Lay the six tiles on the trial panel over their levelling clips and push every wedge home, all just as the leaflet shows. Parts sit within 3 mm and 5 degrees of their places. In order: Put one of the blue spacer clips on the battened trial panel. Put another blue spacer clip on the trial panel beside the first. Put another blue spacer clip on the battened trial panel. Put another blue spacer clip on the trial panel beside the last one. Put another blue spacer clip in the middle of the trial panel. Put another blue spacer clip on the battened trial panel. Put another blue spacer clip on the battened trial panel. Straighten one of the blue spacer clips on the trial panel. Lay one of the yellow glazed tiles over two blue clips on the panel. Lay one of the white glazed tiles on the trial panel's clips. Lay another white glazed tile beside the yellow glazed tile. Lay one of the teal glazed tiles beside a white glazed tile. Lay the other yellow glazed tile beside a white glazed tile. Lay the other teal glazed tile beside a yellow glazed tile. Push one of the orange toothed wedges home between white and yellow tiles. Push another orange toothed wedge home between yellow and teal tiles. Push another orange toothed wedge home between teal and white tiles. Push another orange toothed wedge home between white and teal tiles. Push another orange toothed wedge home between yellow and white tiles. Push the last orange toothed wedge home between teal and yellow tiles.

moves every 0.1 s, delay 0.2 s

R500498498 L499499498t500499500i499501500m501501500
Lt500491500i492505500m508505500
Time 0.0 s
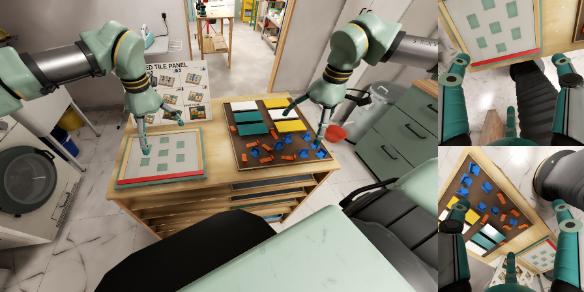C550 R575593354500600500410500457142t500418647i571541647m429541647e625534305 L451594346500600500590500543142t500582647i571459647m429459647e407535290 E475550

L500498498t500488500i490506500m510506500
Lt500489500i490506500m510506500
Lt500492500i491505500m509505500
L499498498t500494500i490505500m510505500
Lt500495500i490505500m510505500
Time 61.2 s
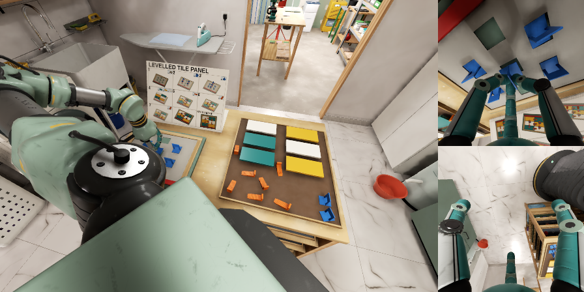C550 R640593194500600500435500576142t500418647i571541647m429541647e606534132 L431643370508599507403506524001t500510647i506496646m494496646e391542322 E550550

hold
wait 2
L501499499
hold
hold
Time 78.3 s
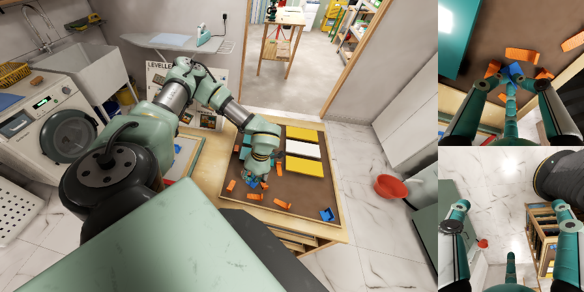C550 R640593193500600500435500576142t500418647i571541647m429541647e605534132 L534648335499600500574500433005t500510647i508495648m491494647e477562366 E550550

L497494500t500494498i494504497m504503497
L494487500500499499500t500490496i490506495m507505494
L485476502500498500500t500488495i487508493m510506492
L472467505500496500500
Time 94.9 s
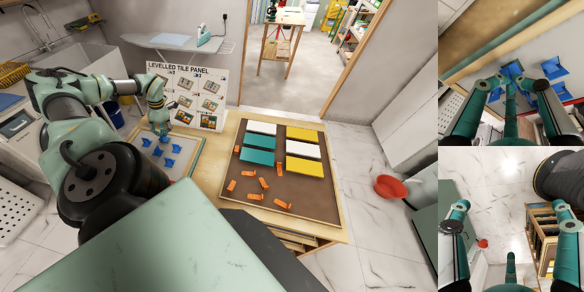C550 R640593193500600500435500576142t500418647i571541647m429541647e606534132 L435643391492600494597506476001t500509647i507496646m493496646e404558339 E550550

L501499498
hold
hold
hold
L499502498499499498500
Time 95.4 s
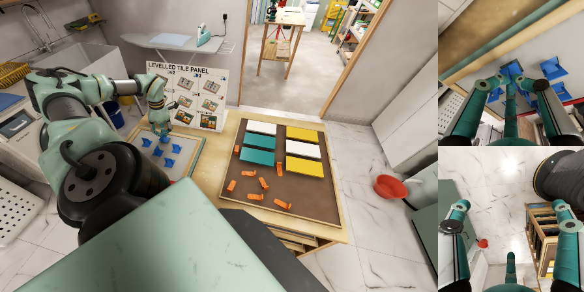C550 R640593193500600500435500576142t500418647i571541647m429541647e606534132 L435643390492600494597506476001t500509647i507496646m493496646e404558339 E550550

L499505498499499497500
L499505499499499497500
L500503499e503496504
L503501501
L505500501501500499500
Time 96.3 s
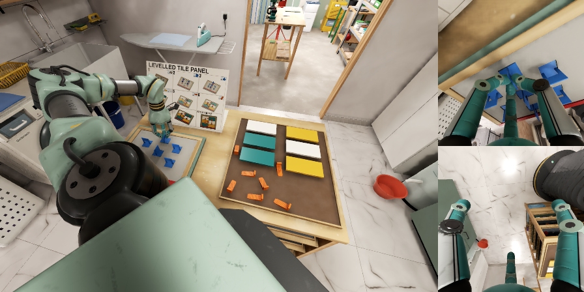C550 R640594193500600500435500576142t500418647i571541647m429541647e606534132 L436645391497600493597502477001t500509647i506496646m493495646e405557340 E550550

L495501497503500494500t500497499i499502499m501502499
L496500497t500501500i501500500m499500500
L497500498t500502500i502499500m498499500
Lt500504500i503499500m497499500
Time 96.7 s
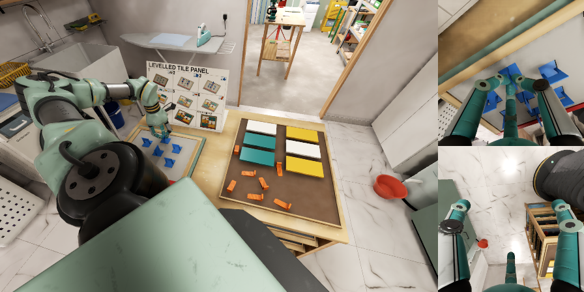C550 R640593194500600500435500576142t500418647i571541647m429541647e606534132 L436646390506600499597494477001t500509648i507495646m493495646e401558335 E550550

Lt500504500i504498500m496498500
Lt500507499i508497500m492496500
Lt500505499i506497500m495498501
Lt500503499i504498500m496499501
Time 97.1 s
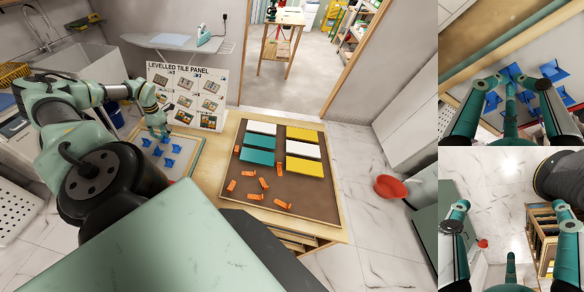C550 R640593193500600500435500576142t500418647i571541647m429541647e606534132 L435647390507600499597493476008t500513648i509494646m491494646e400558334 E550550

hold
L499494498500499500500
L498489497500497500500
L494483494500491500500
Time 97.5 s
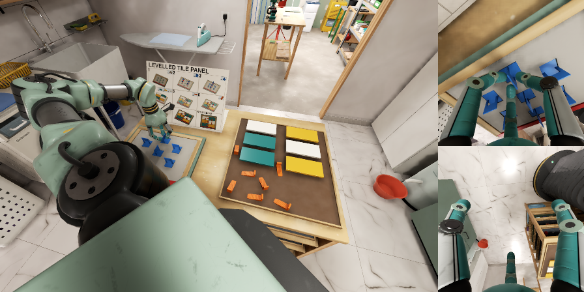C550 R640593193500600500435500576142t500418647i571541647m429541647e606534132 L435647390506600499597493476019t500518647i515491646m485492647e400558334 E550550

L490479491499484500500
L484482485498474500500e485503480
L479488480497466500500e483507475
L475494476496459499500
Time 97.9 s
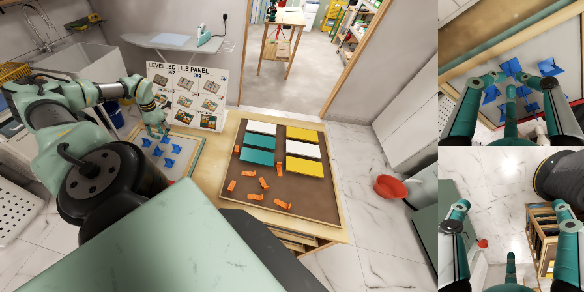C550 R640593193500600500435500576142t500418647i571541647m429541647e606534132 L433642388507600499599493486019t500518647i515491646m485492647e397558331 E550550

L473497475496455499500
L472499474496453500500e483509468
L472499474496453500500
L472499474495453500500
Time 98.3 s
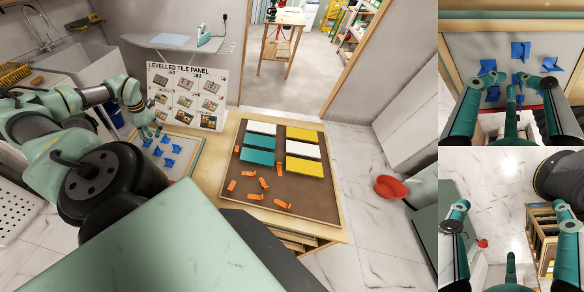C550 R640594193500600500435500576142t500418647i571541647m429541647e606534132 L426639382508600498596493527019t500518647i515491646m485492647e391561321 E550550

L472499475495455500500e488509469
L475499477495459500500
L479499481497466500500
L485499486497476500500
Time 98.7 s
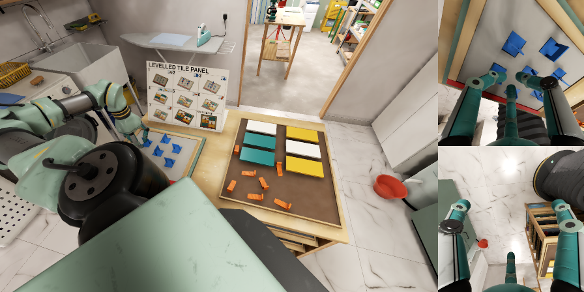C550 R640593194500600500435500576142t500418647i571541647m429541647e606534132 L416639372509600498564496577019t500518647i515491646m485492647e385564309 E550550

L490499491498484500500
L495499495
hold
hold
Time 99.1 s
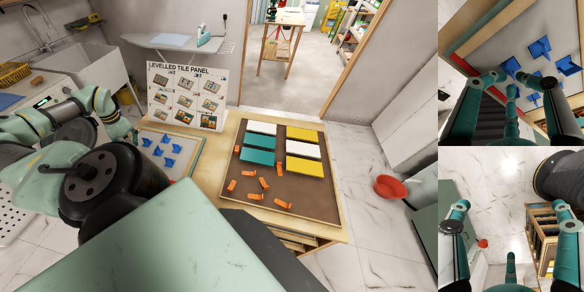C550 R640593194500600500435500576142t500418647i571541647m429541647e606533133 L409639366510599497527500596019t500518647i515491646m485492647e383566302 E550550

hold
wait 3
L501508498500499500500
L502516498t500496500i497502500m504502500e502511500
L503519498t500495500i496503500e503514501
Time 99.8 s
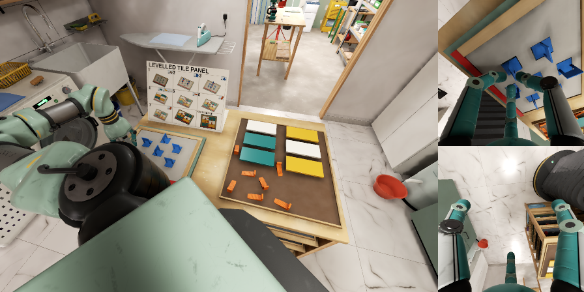C550 R640593194500600500435500576142t500418647i571541647m429541647e606534132 L409639365510599497525500597019t500518647i515491646m485492647e383566301 E550550

L502515499500499500500t500495500m505502500
L500508499t500495500i496503500m505503500
Lt500495500i496502500m505503500
Lt500495500i496502500m505503500
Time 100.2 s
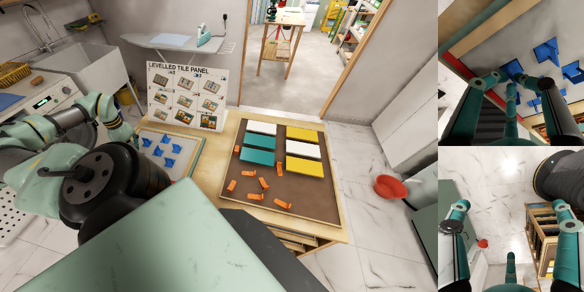C550 R640593194500600500435500576142t500418647i571541647m429541647e606533132 L410645365510599497523500597011t500513647i512493647m488493647e384570302 E550550

L500499499t500500499i495503500m501501500
Lt500497498i497503498m504503497
Lt500493496i494505495m508506494
Lt500489495i492506493m511507492
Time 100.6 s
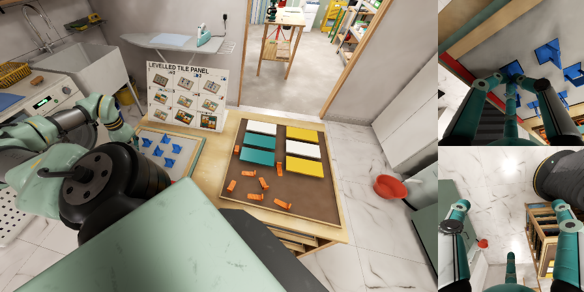C550 R640594194500600500435500576142t500418647i571541647m429541647e606534132 L409646365510599497523500597004t500511647i508495647m492495648e384570302 E550550

Lt500490495m509507494
L499499500
hold
hold
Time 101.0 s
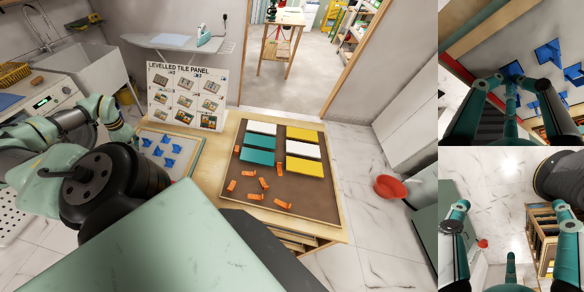C550 R640594194500600500435500576142t500418647i571541647m429541647e606534132 L410646365510599497523501597001t500510646i507496645m494496646e384570302 E550550

hold
L499497499502500500500
L500494499504500500500
L500493498506500499500
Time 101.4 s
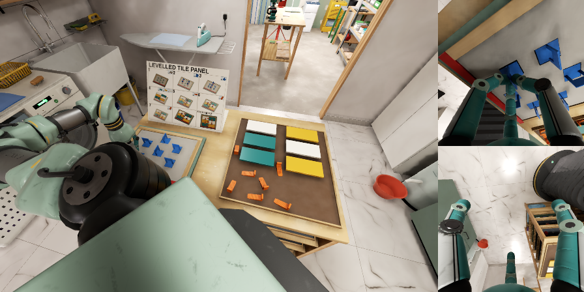C550 R640594194500600500435500576142t500418647i571541647m429541647e606534132 L409646365510599497523500597001t500510646i507496645m494496646e384570302 E550550

L500492497508500499500
L499495497508500499500i493507496m507508495
L499496498506500500500
hold
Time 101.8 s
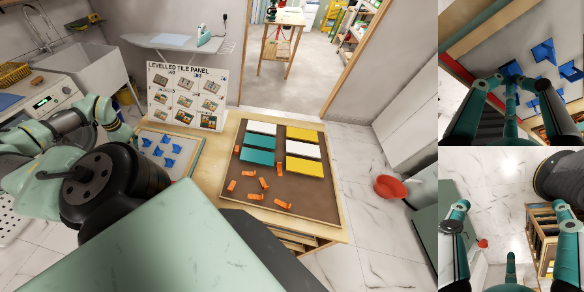C550 R640594194500600500435500576142t500418647i571541647m429541647e606534132 L410644365511599505523493597001t500510646i507496645m494496646e383571297 E550550

L500499500
hold
hold
hold
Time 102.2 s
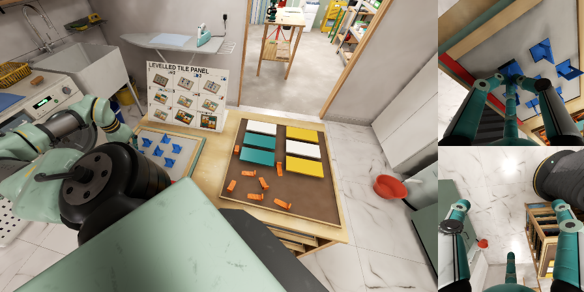C550 R640594194500600500435500576142t500418647i571541647m429541647e606534133 L410643365511599509523489597001t500510646i507496646m494496646e382572295 E550550

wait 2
L500503499500499499500
L500506499499498498500
L500506499
L499503499i494507495m506509495
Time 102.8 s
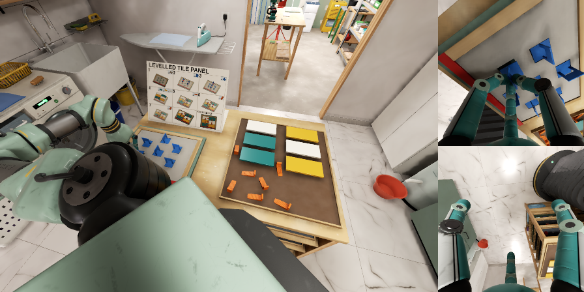C550 R640594194500600500435500576142t500418647i571541647m429541647e606534133 L410644365511599508522489597001t500510646i507496646m494496646e382572295 E550550

L496501498
L494500496500500501500
L496500497498500503500i491505495m510506494
L500501499497500506500
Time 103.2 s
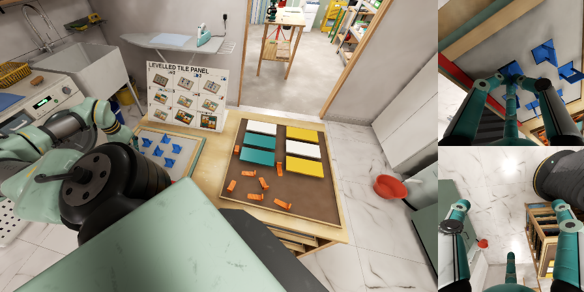C550 R640594194500600500435500576142t500418647i571541647m429541647e606534132 L409646365512599508521490597001t500510646i507496646m494496646e383573295 E550550

L503502501495500508500e503494518
L503502502495500508500t500493497i494504496m507505496
L503501501t500498499i498501499m502502499
L502500500t500501500i501500500m499500500
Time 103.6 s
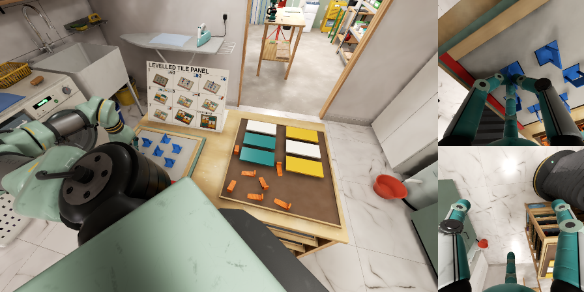C550 R640594194500600500435500576142t500418647i571541647m429541647e606534133 L409646365505600504522495597001t500510646i506496646m494496646e383571298 E550550

Lt500503500i502499500m498499500
L500500499500500500500t500503500i503499500m497499500
Lt500504500i504498500m496498500
Lt500505500i506497500m493497500
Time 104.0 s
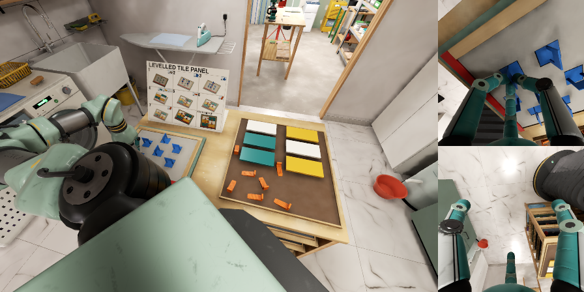C550 R640593194500600500435500576142t500418647i571541647m429541647e606534132 L410647365502600501522498598005t500512647i508495646m493495646e384570301 E550550

hold
Lt500502500i504498501
Lt500503500i505498501m495498501
L499494499t500511500i511494501m489494501
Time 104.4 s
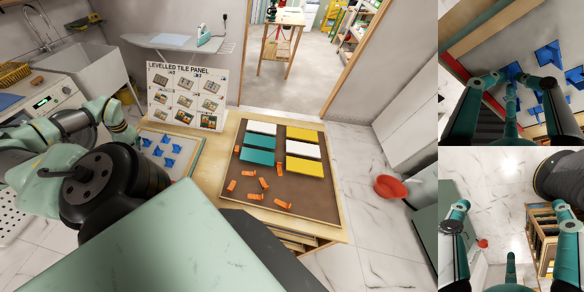C550 R640593194500600500435500576142t500418647i571541647m429541647e606533132 L410647365502600501522498598016t500517647i513492646m487492646e384570301 E550550

L500489499t500519500i517490500m483490500
L506483498t500523500i522487500m478487500
L514480498t500527500i524486500m476486500
L527482497t500527500i525485500m475485500
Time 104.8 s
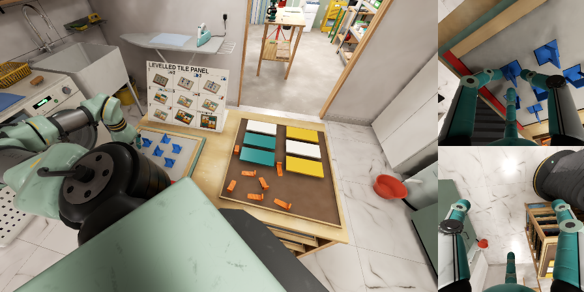C550 R640593194500600500435500576142t500418647i571541647m429541647e606534132 L410645365502600501522498598044t500531647i525485647m475485647e383569301 E550550

L540488496t500520500e505502514
L556495495
L567498494500501500500
L573499493e519503542
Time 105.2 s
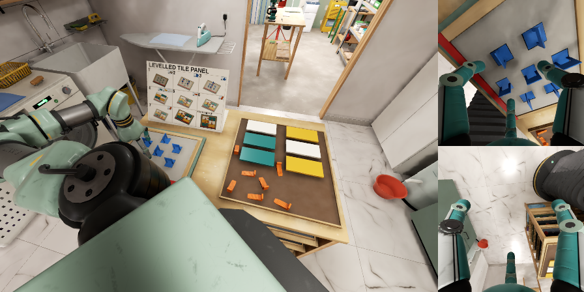C550 R640593194500600500435500576142t500418647i571541647m429541647e606533133 L421639364502600502522498598104t500560647i551470647m449470647e384567304 E550550

L574499493m499500500e525501549
L574498493e531487557
L574498493500500500500e540471566
L574498492e552462571
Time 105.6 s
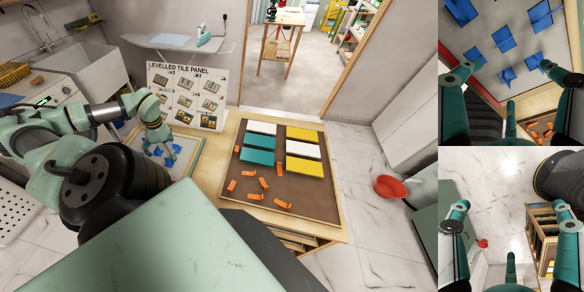C550 R640593194500600500435500576142t500418647i571541647m429541647e606533132 L448639362501600502523498597108t500562647i553469647m447469647e390568318 E550550

L575499492499500500500e562466568
L576499491e570475561
Re500500500 L576499492e574484553
L575499492e577489545
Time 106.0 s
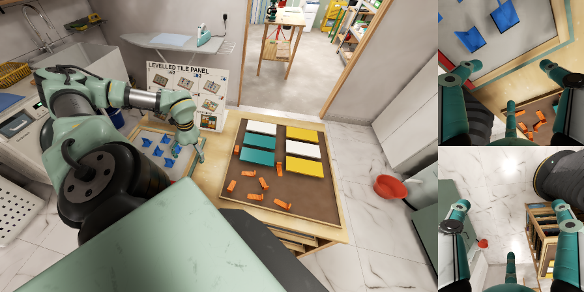C550 R640594194500600500435500576142t500418647i571541647m429541647e606534132 L475639360500600501523499597108t500562647i553469647m446469647e407557342 E550550

L575499492499501499500e580493538
L574498493e580495530
L574498493e579498522
L574498492e578500515
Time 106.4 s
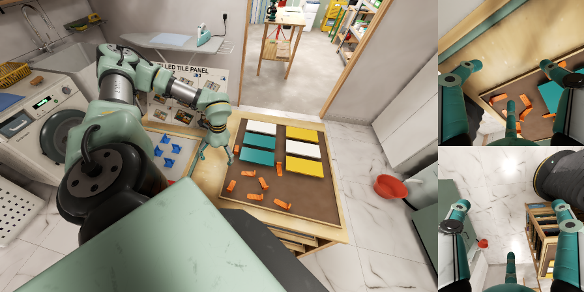C550 R640593193500600500435500576142t500418647i571541647m429541647e606534132 L503639357500600501524499597108t500562647i553469647m446469647e435552360 E550550

L574499492e580501508
L575499493
L575499493
L574498493500501500500
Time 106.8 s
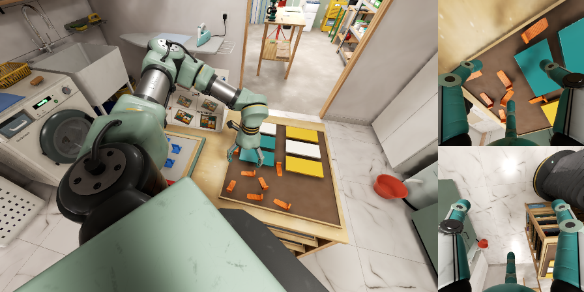C550 R640594193500600500435500576142t500418647i571541647m429541647e605534132 L527639355500600500524500597108t500562647i553469647m446469647e464551367 E550550

L574498493
L573499493
L572501493
L564507494
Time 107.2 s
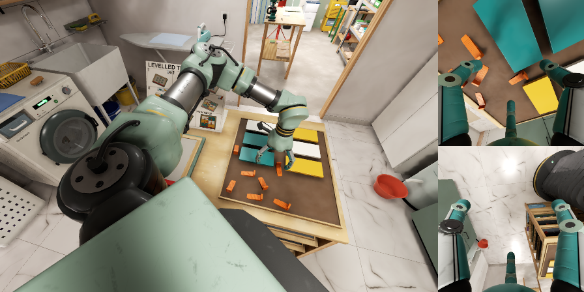C550 R640594193500600500435500576142t500418647i571541647m429541647e605534132 L555639353499600500525500597108t500562647i553469647m446469647e491553364 E550550

L553513495
L537515497
L523512498
L510507500
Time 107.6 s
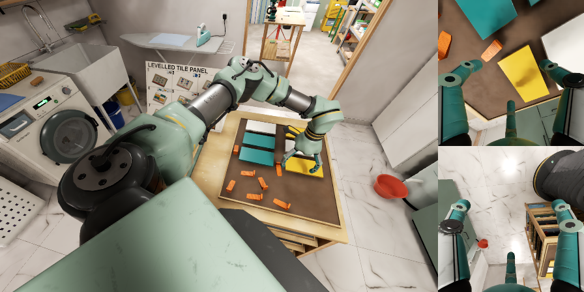C550 R639594193500600500435500576142t500418647i571541647m429541647e605534132 L581643350499600500525500597108t500562647i553469647m446469647e513557355 E550550

hold
hold
hold
hold
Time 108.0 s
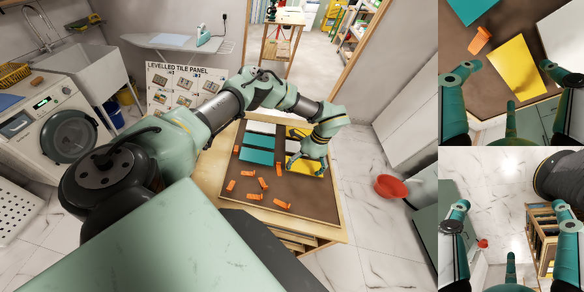C550 R639594193500600500435500576142t500418647i571541647m429541647e605534132 L586645350500600500525500597108t500562647i553469647m446469647e519561351 E550550

hold
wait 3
L497498500
hold
hold
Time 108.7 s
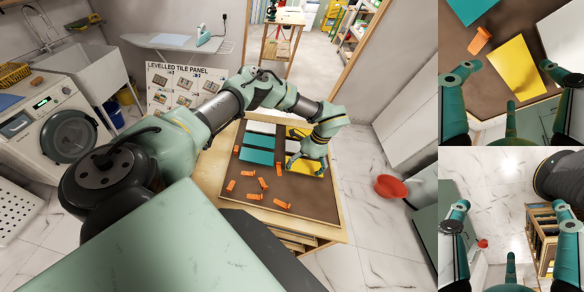C550 R639594193500600500435500576142t500418647i571541647m429541647e605534132 L586645350500600500525500597108t500562647i553469647m446469647e519561351 E550550

hold
L498506500
L498513499
L498519499
L499517499t500495500i497502500m503502500
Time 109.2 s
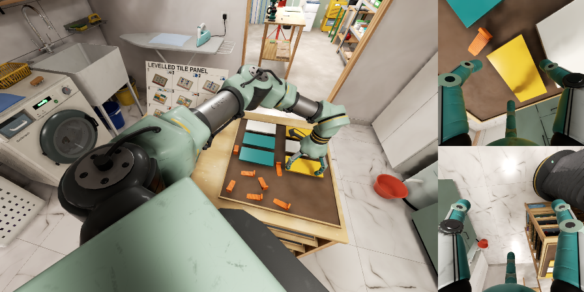C550 R639594193500600500435500576142t500418647i571541647m429541647e605534132 L585645350500600500525500597108t500562647i553469647m446469647e519561351 E550550

L499512500m504502500
L498507500t500495500i497502500m504502500
L498504499t500502500i496502500m504502500
L498503499i496503500m504503500
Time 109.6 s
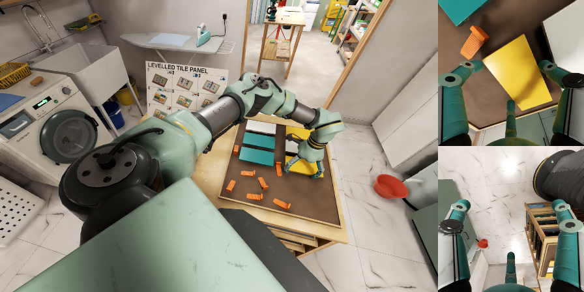C550 R639594193500600500435500576142t500418647i571541647m429541647e605534132 L586652350500600500525500597104t500560647i552470647m448470647e520565349 E550550

Lm504503500
L498501500i496503500m504503500
Li501500500m504503500
Lm504503500
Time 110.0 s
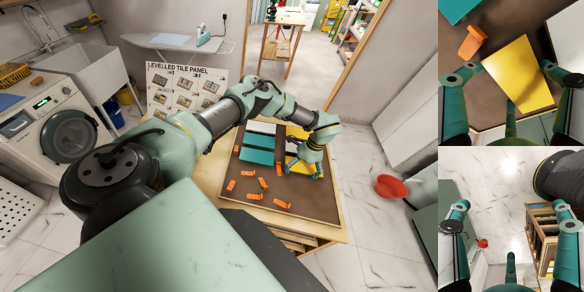C550 R639594193500600500435500576142t500418647i571541647m429541647e605534132 L585654350500600500525500597100t500562647i548472647m452472647e520566349 E550550

Lm504503500
Li501500500m504503500
Lm504503500
Lm504503500
Lt500492500i495503500m504503500
Lt500485500i486508499m512508499
Lt500478499i478512497m520513496
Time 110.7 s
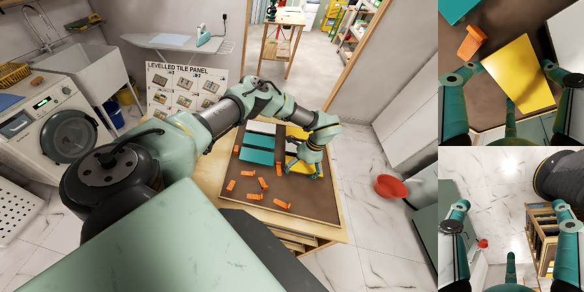C550 R639594193500600500435500576142t500418647i571541647m429541647e605534132 L585654350500600500525500597098t500562647i549472647m456473647e520567349 E550550

Lt500478499i480513497m522515496
Lt500475498i483514497m520517495
Li490514497m514517495
Lm512518496
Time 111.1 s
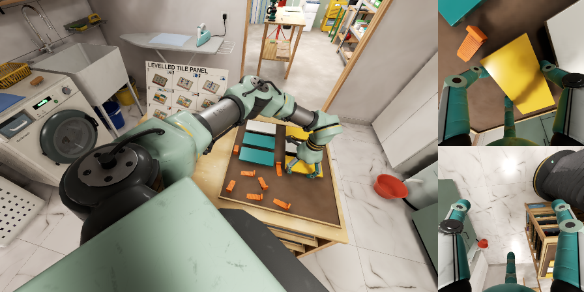C550 R639594193500600500435500576142t500418647i571541647m429541647e605534132 L585654350500600500525500597082t500559647i536474646m465474646e520567349 E550550

Lt500476498i492515498m511519496
Lm510520496
Li493516498m510521496
hold
L498497500
L497493500i494515498m509521496
L494487501
L485476502i496515498m508521496
L473468504
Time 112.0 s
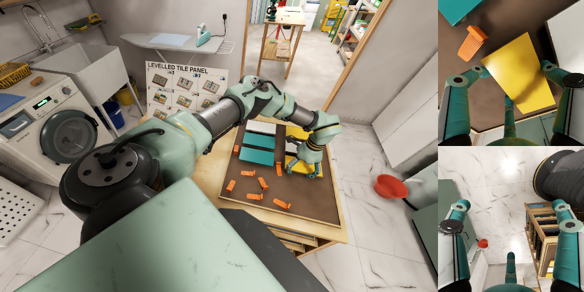C550 R639594193500600500435500576142t500418647i571541647m429541647e605534132 L585654350500600500525500597082t500560646i536476646m465475646e520566349 E550550

L457464506499500500500
L444467508499500501500i497515498m507521496
L433476509
L427486509499500501500i498516498m507520496
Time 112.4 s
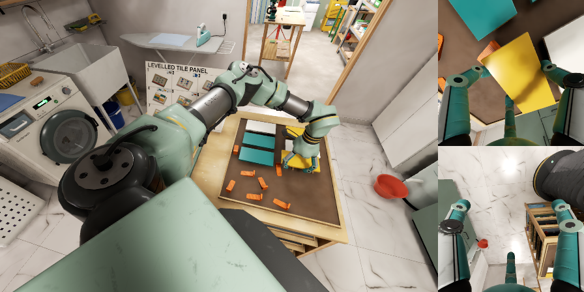C550 R639594193500600500435500576142t500418647i571541647m429541647e604534132 L579646351500600501525500597082t500561646i536476646m465476646e511559356 E550550

L425494510
L425497509499500502500e435492514
L425498509e435493509
Re501496502 L425499509499500502500e434494504
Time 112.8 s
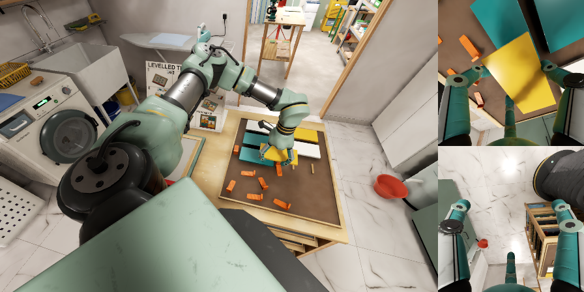C550 R640593193500600500435500576142t500418647i571541647m429541647e605534132 L552638354499600500525501597082t500561646i537477646m464476646e488552365 E550550

L425499510e430497499
Re501497503 L426499510e431498494
L425498509499500501500
L425498509
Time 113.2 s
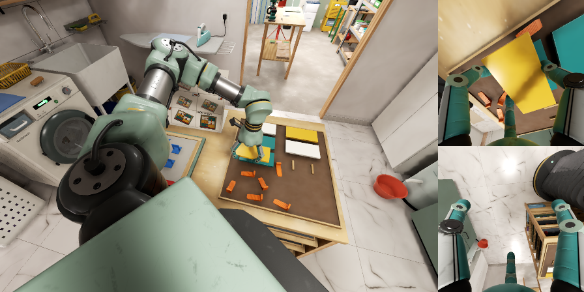C550 R640594193500600500435500576142t500418647i571541647m429541647e605534131 L529639357498600499525502597082t500561646i537477646m465476646e463551366 E550550

L425499509499500502500
L426499509
L426499509
L426498509500499501500
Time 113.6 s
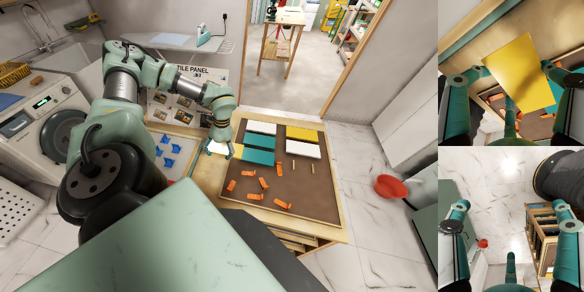C550 R640593193500600500435500576142t500418647i571541647m429541647e605534132 L498638361497600498525503597082t500561646i537477646m465476646e435551360 E550550

L425498509
L426498509499500502500
L426499510
L426499510
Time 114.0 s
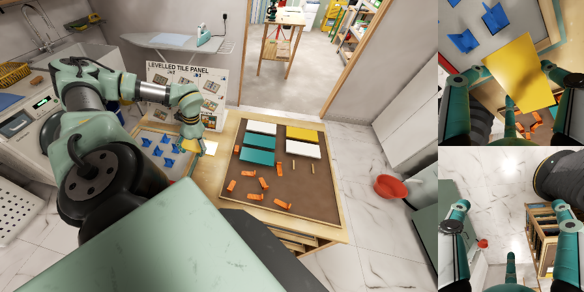C550 R640593193500600500435500576142t500418647i571541647m429541647e606533132 L475638364496600497524504597082t500561646i537477646m465476646e411555345 E550550

L426499510500500501500
L426498509500500502500
L426498508
L426498509500500502500
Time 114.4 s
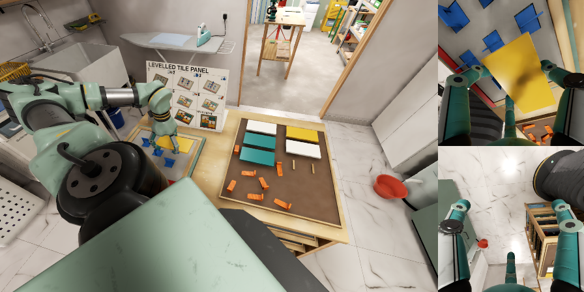C550 R640593193500600500435500576142t500418647i571541647m429541647e606533132 L448638368495600496524505597082t500561646i537477646m465476646e395558329 E550550

L426498509e486497475
L428498509500500501500e490499481
L436499507500500501500e493500486
L446500506
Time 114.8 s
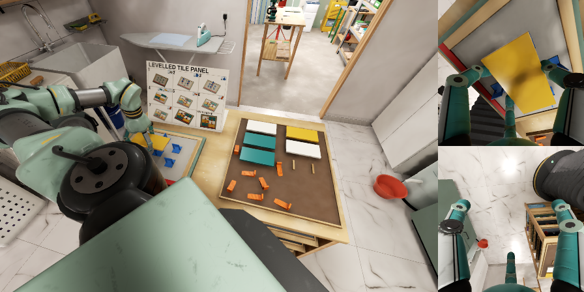C550 R640593194500600500435500576142t500418647i571541647m429541647e606533132 L417638372493600495524506597082t500561646i537477646m465476646e389555318 E550550

L462502504i499515498m508519496
L475503503
L488502501500500501500
hold
